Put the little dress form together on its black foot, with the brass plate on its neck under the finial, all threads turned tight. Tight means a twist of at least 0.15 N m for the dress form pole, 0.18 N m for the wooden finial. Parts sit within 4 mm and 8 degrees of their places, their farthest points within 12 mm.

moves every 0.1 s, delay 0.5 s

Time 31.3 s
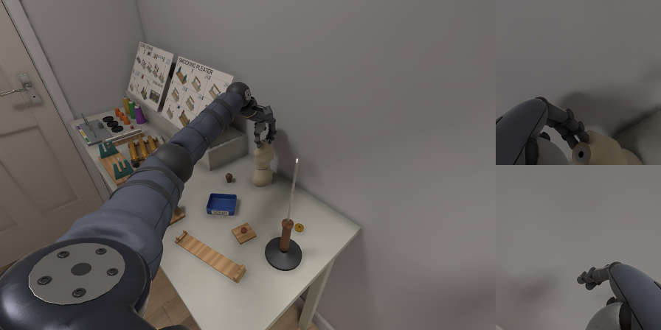C537 R619578289500600500571500571096t515488623i524605624m506606625r490540566l479539559e624565202 L514614436501600500428501431031t515482624i524435626m506437626r490460566l479461560e458578352 E545537

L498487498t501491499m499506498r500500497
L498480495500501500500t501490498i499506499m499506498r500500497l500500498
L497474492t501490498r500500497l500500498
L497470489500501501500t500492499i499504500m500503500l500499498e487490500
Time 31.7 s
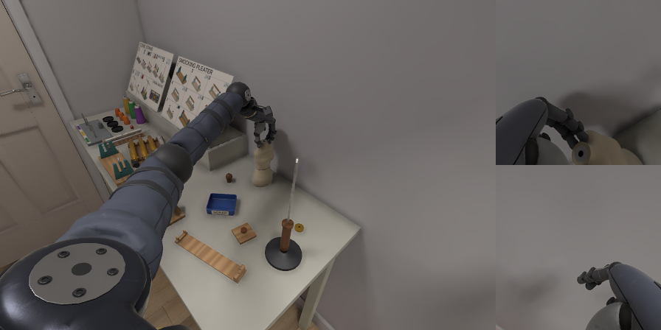C537 R619578289500600500571500571096t515488623i524605624m506606625r490540566l479539559e624565201 L514614436500600500428500431029t515479624i524435625m507436625r490460564l479460557e458578352 E545537

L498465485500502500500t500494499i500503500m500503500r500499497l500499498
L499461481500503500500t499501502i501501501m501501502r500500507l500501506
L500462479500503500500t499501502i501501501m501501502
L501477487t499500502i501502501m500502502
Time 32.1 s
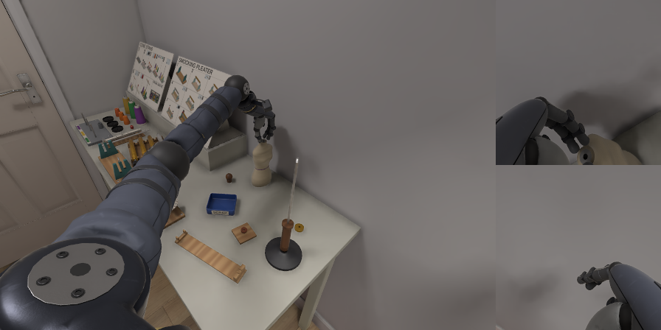C537 R619578289500600500571500571096t515488623i524605624m506606625r490540566l479539559e624565201 L513607434500600500427500432014t516470623i523440624m506441623r490460560l479460555e455576352 E545537

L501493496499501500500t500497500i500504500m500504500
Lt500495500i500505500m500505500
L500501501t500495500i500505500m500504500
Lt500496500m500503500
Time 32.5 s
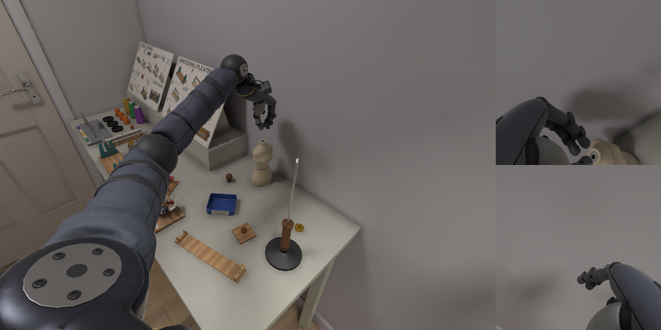C537 R619578289500600500571500571096t515488623i524605624m506606625r490540566l479539559e624565201 L512591427500600501425501434009t515467624i524442625m506443625r490460564l479461558e450572352 E545537

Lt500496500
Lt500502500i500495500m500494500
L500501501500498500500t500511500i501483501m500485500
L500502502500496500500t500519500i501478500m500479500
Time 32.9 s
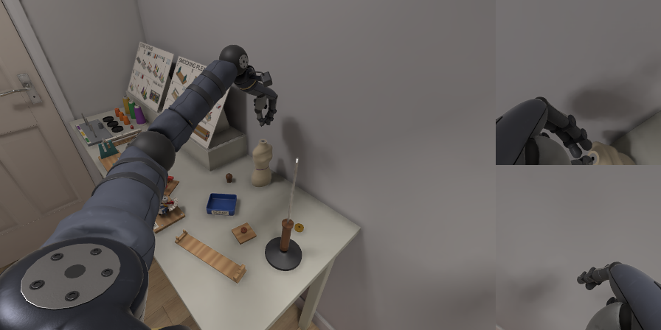C537 R619578289500600500571500571096t515488623i524605624m506606625r490540566l479539559e624565201 L513589425500600500424500435002t515464624i524447625m507448625r490460566l478461560e450571352 E545537

L500504503500492500500t500518500i500481500m500481500
L500506504500488500500i499490499
L500508506500485500500
L500509507500483500500
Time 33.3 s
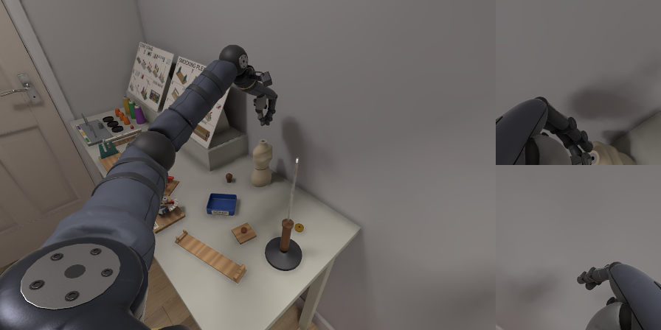C537 R619578289500600500571500571096t515488623i524605624m506606625r490540566l479539559e624565202 L512589426500600500425500434005t515463624i524444626m506443625r490460566l478461560e450571353 E545537

L500510508500482500500
L500510508500482500500
L500509507501481500500
L500509507501481501500
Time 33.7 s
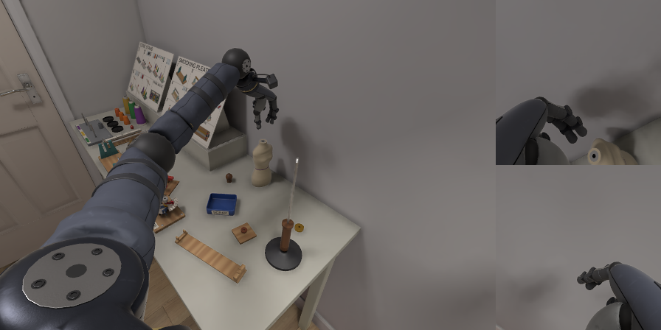C537 R619578289500600500571500571096t515488623i524605624m506606625r490540566l479539559e624565202 L512592428500600500437500423041t515481624i524425625m506425625r490460566l478461560e450572352 E545537

L500510507500482501500
L500510508500482500500
L500509507500484500500
L500507506500486500500
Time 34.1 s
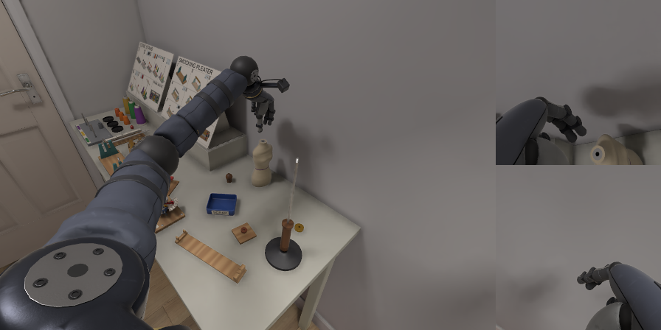C537 R619578289500600500571500571096t515488623i524605624m506606625r490540566l479539559e624565201 L512596431501600500461500408042t515481624i524425625m506424625r490460566l478461560e452574352 E545537

L500505504500490500500
L500502502500494500500
L500501501500497500500
hold
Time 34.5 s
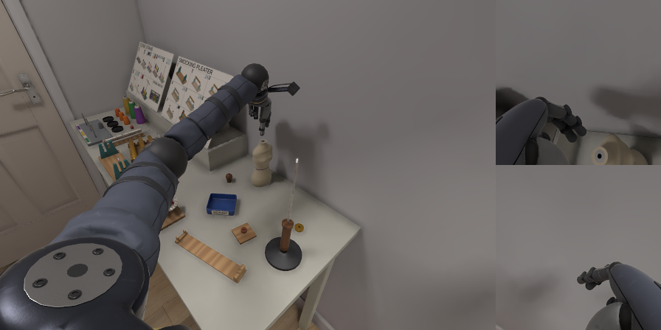C537 R619578289500600500571500571096t515488623i524605624m506606625r490540566l479539559e624565201 L512600434500600500486500401042t515481624i524425625m506424625r490460566l478461560e457575352 E545537

L500500500
hold
hold
L500503500
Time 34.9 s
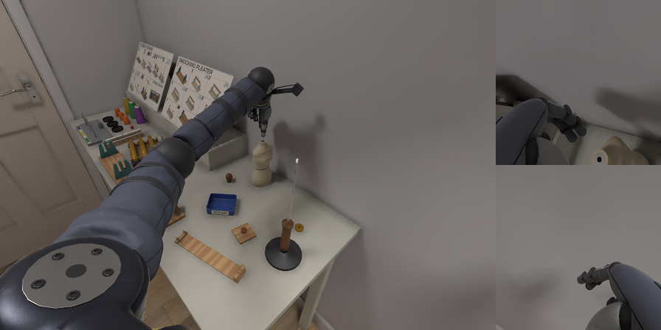C537 R619578289500600500571500571096t515488623i524605624m506606625r490540566l479539559e624565202 L512602436500600500497500400042t515481624i524425625m506424625r490460566l478461560e460575353 E545537

L500506500
L500511500
L500515500
L500517500
L500516500
L500514500
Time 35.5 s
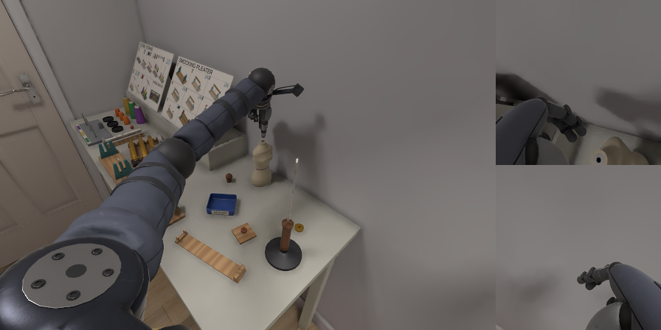C537 R619578289500600500571500571096t515488623i524605624m506606625r490540566l479539559e624565202 L512603436500600500497500400042t515481624i524425625m506424625r490460566l478461560e460575353 E545537

L500513500
L500509500
L500506500
hold
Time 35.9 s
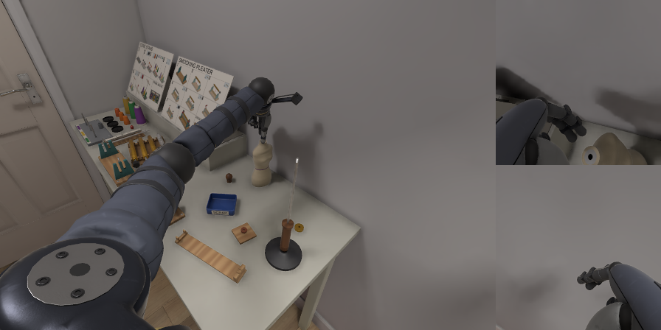C537 R619578289500600500571500571096t515488623i524605624m506606625r490540566l479539559e624565201 L513610436500600500497500400042t515481624i524425625m506424625r490460566l478461560e459578352 E545537

hold
hold
Lt500494500i500504500m500505500
hold
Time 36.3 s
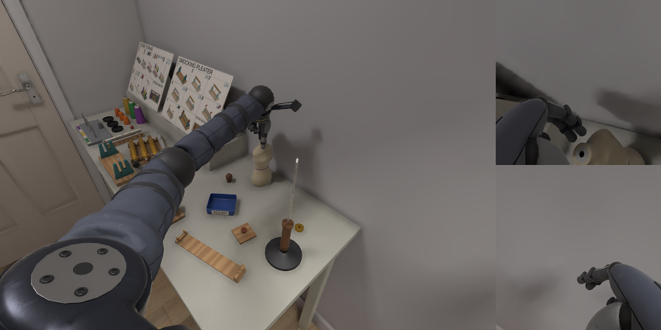C537 R619578289500600500571500571096t515488623i524605624m506606625r490540566l479539559e624565201 L513614436500600500497500400042t515481624i524425625m506424625r490460566l478461560e459580351 E545537

Lt500494500i500504500m500505500
Lt500501500i500504500m500505500
Lt500502500i500504500m500505500
Li500504500m500505500
Li500504500m500505500
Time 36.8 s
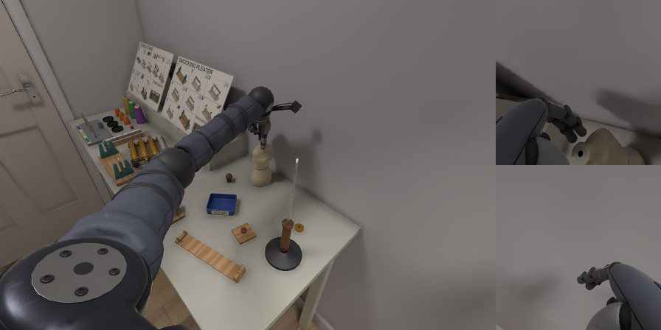C537 R619578289500600500571500571096t515488623i524605624m506606625r490540566l479539559e624565202 L513614436500600500497500400035t515478624i524428625m506428625r490460566l478461560e459580351 E545537

Li500504500m500505500
Li500504500m500505500
Lt500498500i499500500m500501500
Lt500490498i499502499m500502498r500500499l500500499
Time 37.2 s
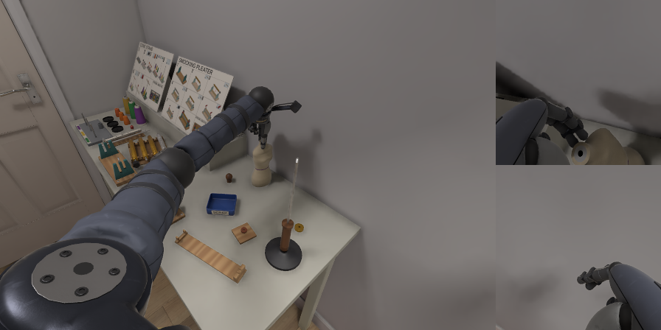C537 R619578289500600500571500571096t515488623i524605624m506606625r490540566l479539559e624565201 L513614436500600500497500400030t515479625i524433625m506434625r490460566l478461560e459580351 E545537

Lt501483496i499505498m499505497r500500497l501500497
Lt501479495i499508498m499509496
Lt501482496r500500497l501499497
Lt501484497r500500497l501499497
L500498499t501488497i500506498m500508497r500500497
L499495499r500500497l500500498
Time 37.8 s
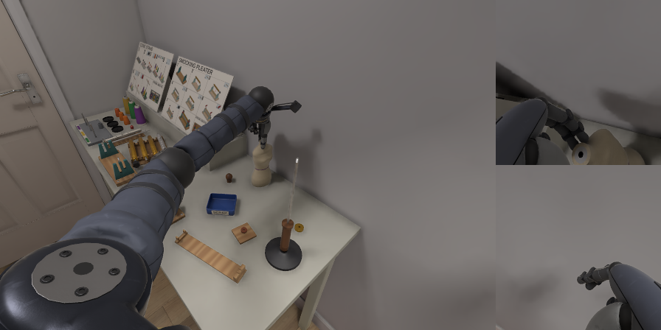C537 R619578289500600500571500571096t515488623i524605624m506606625r490540566l479539559e624565201 L512614436500600500497500400027t515477624i523435625m507437625r490460566l478461559e459580351 E545537

L498490499r500500497l500500498
L498483497t501486497l500500498e495492502
L498476494500501500500t502485497i499506499r500499498l500499498
L498470491500503500500t502483496i498507498m500509497
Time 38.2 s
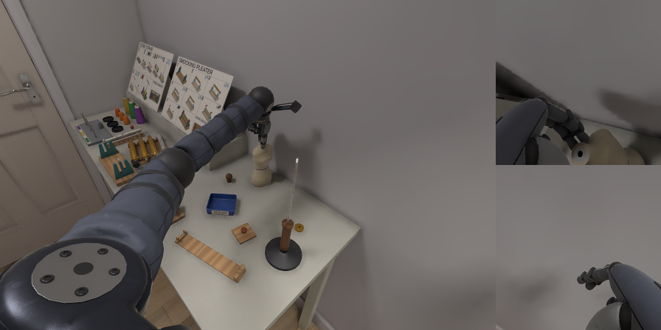C537 R619578289500600500571500571096t515488623i524605624m506606625r490540566l479539559e624565202 L513614436500600500497500400025t515476624i523436625m506437625r490460561l479460555e459580351 E545537

L499465487500505500500t502481495i498509497m500510496r499499498l500499499
L500461483500507500500t502482495r499499499l500499499
L502457479500509500500
L502456476500511500500i499508498r500498499
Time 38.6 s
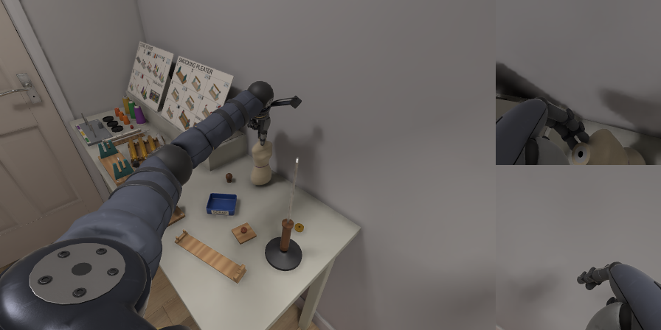C537 R619578289500600500571500571096t515488623i524605624m506606625r490540566l479539559e624564201 L512608434500600500497500400025t515476624i524436625m506437625r491460558l479460553e457577352 E545537

L504456472500513500500
L505457469500515500500
L506457468499516500500e494484501
L505457468499516500500
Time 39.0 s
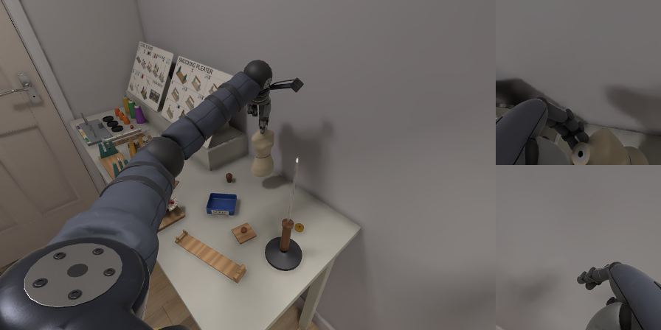C537 R619578289500600500571500571096t515488623i524605624m506606625r490540566l479539559e624564201 L512591428500600500487500401025t515476624i523436625m507437626r490459557l478458551e453573352 E545537

L506457468499515500500
L506457468499515500500
L507457468500516500500
L506458468500516500500
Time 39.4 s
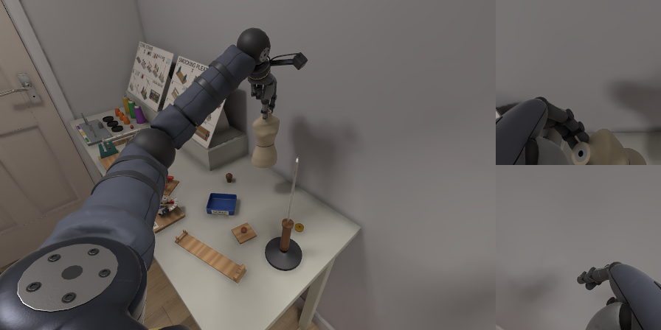C537 R619578289500600500571500571096t515488623i524605624m506606625r490540566l479539559e624564201 L514573415500600501466500406025t515476624i524436625m507437626r490457556l478458551e449568353 E545537

Re500501500 L506458467499516500500e508478501
L506457467499516500500e504469500
L506457468500516500500e500465498
L506460467500515500500e498466496
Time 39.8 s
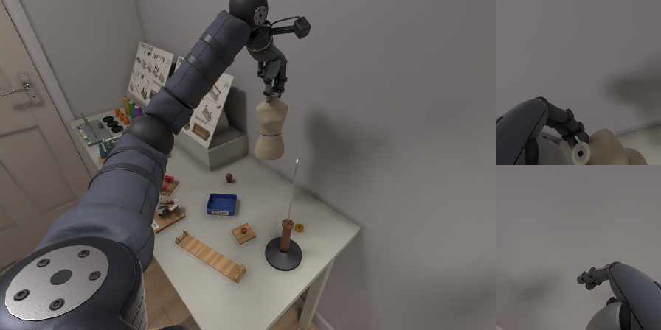C537 R619578289500600500571500571096t515488623i524605624m506606625r490540566l479539559e624565201 L516555401500600501445500417025t515476624i524436625m507437626r490457556l478458551e451561354 E545537

L506464465499515499500e498468495
L506469464499515499500e496471494
L507475463500515500500e493474493
L507482463500514500500e495480494
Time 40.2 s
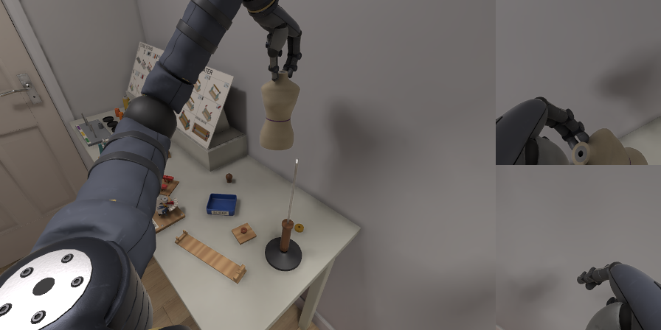C537 R619578289500600500571500571096t515488623i524605624m506606625r490540566l479539559e624565201 L519537387500600501426500432025t515476624i524436625m507437626r490457556l478458551e453549354 E545537

L506488465499512500500e498489496
L506495469499511500500
L505501474499509500500
L504504480500506499500
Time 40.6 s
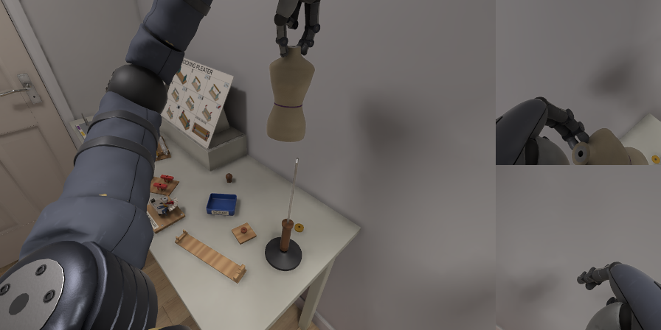C537 R619578289500600500571500571096t515488623i524605624m506606625r490540566l479539559e624565201 L522523371500600501413500451025t515476624i524436625m507437626r490457556l478458551e451536351 E545537

L502505487500504499500
L501506492
L500506496
L500504499
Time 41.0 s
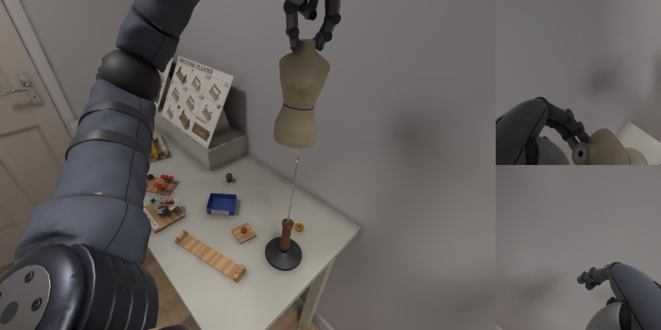C537 R619578289500600500571500571096t515488623i524605624m506606625r490540566l479539559e624565202 L524521358499600500406500466025t515476624i524436625m507437626r490457556l478458551e451533350 E545537

L500503500
L500502500
L500501500
hold
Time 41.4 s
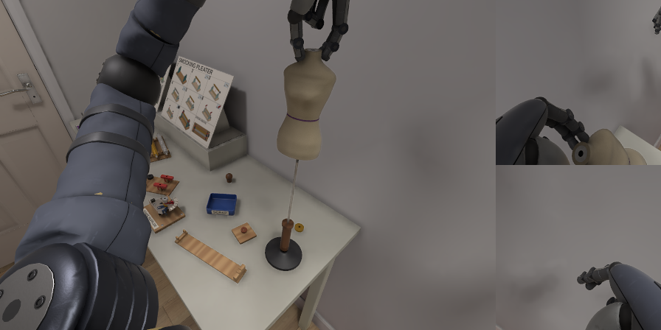C537 R619578289500600500571500571096t515488623i524605624m506606625r490540566l479539559e624565202 L525523354500600500405500469025t515476624i524436625m507437626r490457556l478458551e450535351 E545537

L500500499
hold
hold
hold
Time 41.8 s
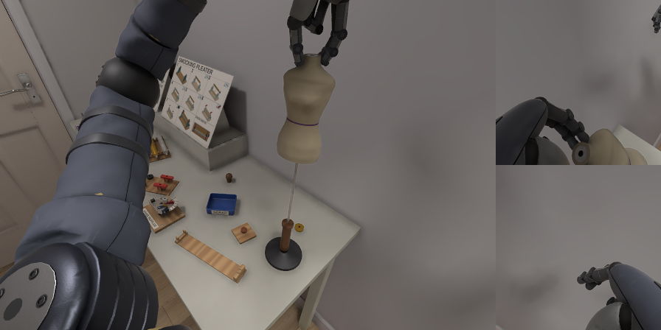C537 R619578289500600500571500571096t515488623i524605624m506606625r490540566l479539559e624565202 L525525354500600500405500469025t515476624i524436625m507437626r490457556l478458551e450536351 E545537

L501503503
L502506505
L502508504
L501508503
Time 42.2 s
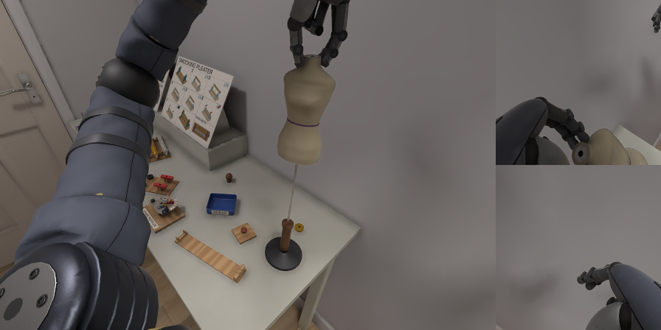C537 R619578289500600500571500571096t515488623i524605624m506606625r490540566l479539559e624565202 L525525354500600500405500469025t515476624i524436625m507437626r490457556l478458551e449536351 E545537

L500506501
L500505499t502483496i499509497m499511495
L500504499
L500504500
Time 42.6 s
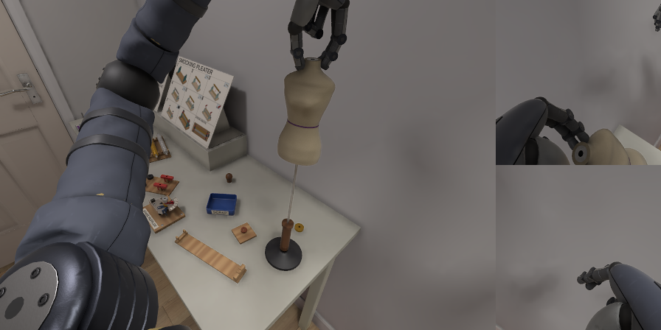C537 R619578289500600500571500571096t515488623i524605624m506606625r490540566l479539559e624565201 L526527355500600500405500469025t515476624i524436625m507437626r490457556l478458551e449538351 E545537

hold
hold
hold
hold
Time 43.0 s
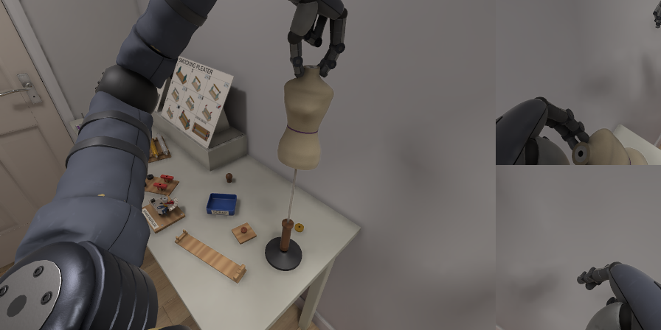C537 R619578289500600500571500571096t515488623i524605624m506606625r490540566l479539559e624565202 L526530355500600500405500469024t515476624i524436625m506437625r490457556l478458551e448539351 E545537

hold
L500498499
hold
L499499499
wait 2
L500502499
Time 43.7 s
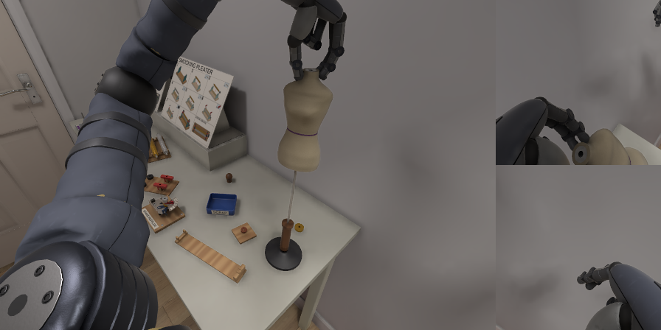C537 R619578289500600500571500571096t515488623i524605624m506606625r490540566l479539559e624565202 L526530356500600500405500469024t515476624i524436625m506437625r490457556l478458551e448540351 E545537

L500506499
L499511498
L499516497
L499523497
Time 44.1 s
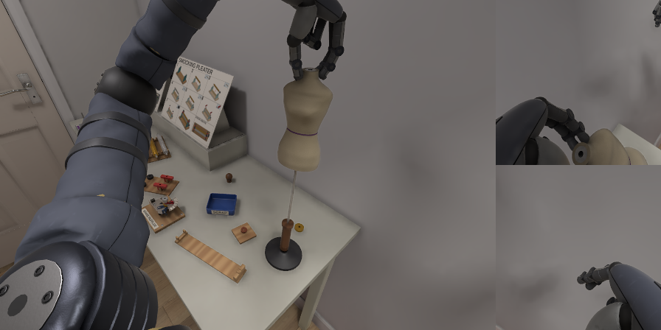C537 R619578289500600500571500571096t515488623i524605624m506606625r490540566l479539559e624565202 L526530355500600500405500469024t515476624i524436625m506437625r490457556l478458551e447540351 E545537

L499528498
L500534499
L500539499
L500541499e480514495
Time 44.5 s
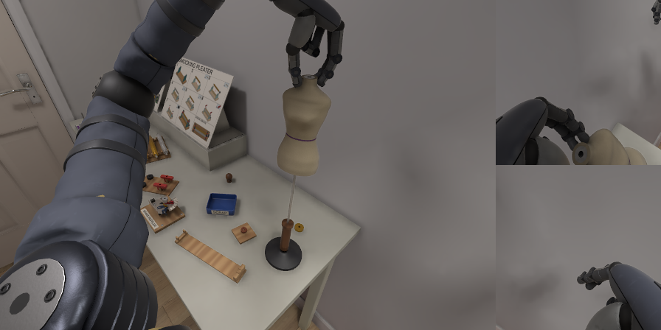C537 R619578289500600500571500571096t515488623i524605624m506606625r490540566l479539559e624565202 L526535355500600500405500469024t515476624i524436625m506437625r490457556l478458551e445542351 E545537

L499541500e480513494
L499541500e482513494
L500541500e484512494
L500536500e486508494
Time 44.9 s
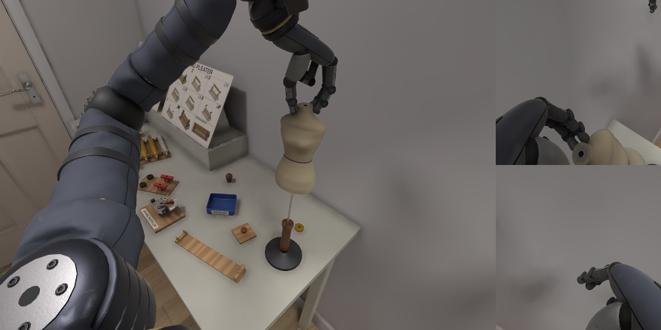C537 R619578289500600500571500571096t515488623i524605624m506606625r490540566l479539559e624565202 L525550354500600500405500469024t515476624i524436625m506437625r490457556l478458551e438550350 E545537

L500530499
L500521499
L499514500
L500508500
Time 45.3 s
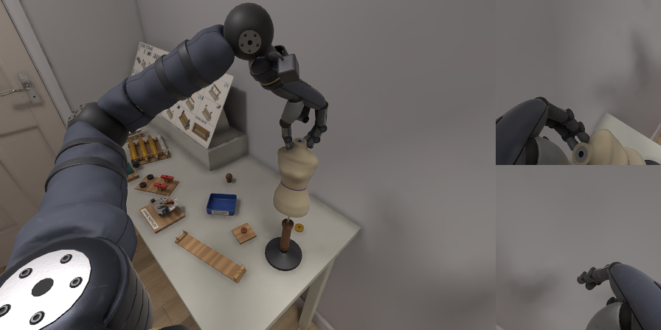C537 R619578289500600500571500571096t515488623i524605624m506606625r490540566l479539559e624565201 L525569354500600500405500469025t515476624i524436625m506437625r490457556l478458551e430555348 E545537

L500504499
L500502499
hold
hold
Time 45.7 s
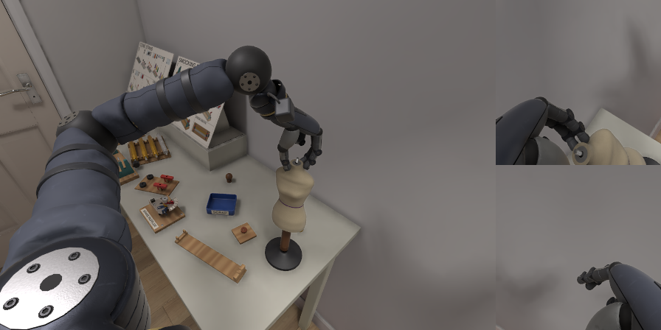C537 R619578289500600500571500571096t515488623i524605624m506606625r490540566l479539559e624565202 L525579354500600500405500469024t515476624i524436625m506437625r490457556l478458551e426557346 E545537

Lt500491498i499504499m500505498
Lt500499500i500500501m500501500
Lt500501500i500498500m500498500
Lt500503500i500497500m500497500
Lt500504500i500496500m500496500
Li500497500m500497500
Lt500501500i500497500m500496500r500500501l500500501
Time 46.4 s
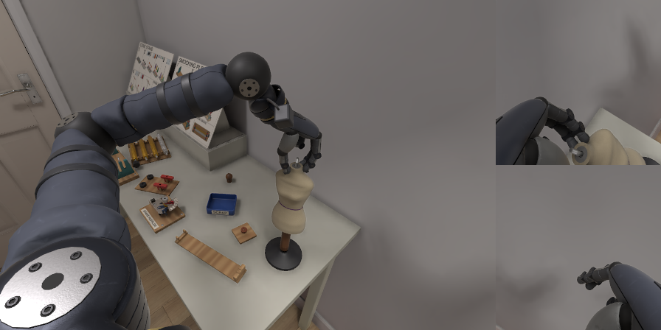C537 R619578289500600500571500571096t515488623i524605624m506606625r490540566l479539559e624565202 L525580354501600500405501469027t515478624i524435626m506437625r490457556l478458551e426558346 E545537

Lt500498500m500496500r500500503
L500497500t500501500i500494500m500492500r500501503l501502505
L500494500r500502507l500501503
L500487500l501503504
L500478500r500500504l501502503
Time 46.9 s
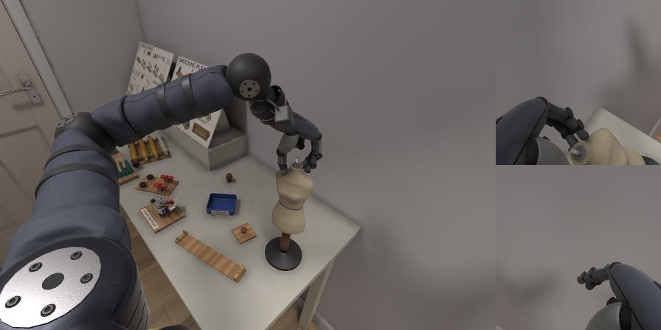C537 R619578289500600500571500571096t515488623i524605624m506606625r490540566l479539559e624565202 L525580354500600500405500469035t515481624i524431625m506432625r490457556l478458551e426558346 E545537

L502473503500502500500r500500502
L506473509500504500500r500500502l500500502
L512478517500507501500
L517485526500511501500
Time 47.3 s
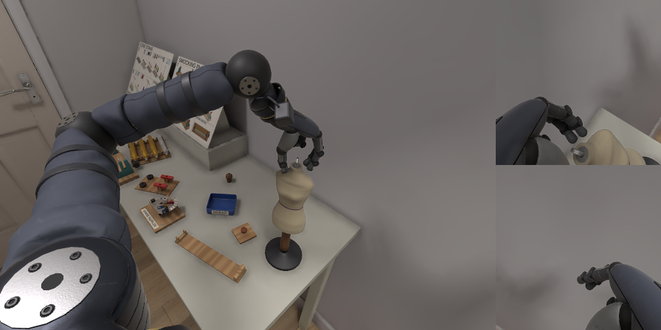C537 R619578289500600500571500571096t515488623i524605624m506606625r490540566l479539559e624565202 L525577354500600500405500469042t515482624i524426625m506425625r490460563l478460555e427557346 E545537

L520497530500514500500l500499501
L519510529500516499500
L515525523500517500500
L510538515501518500500
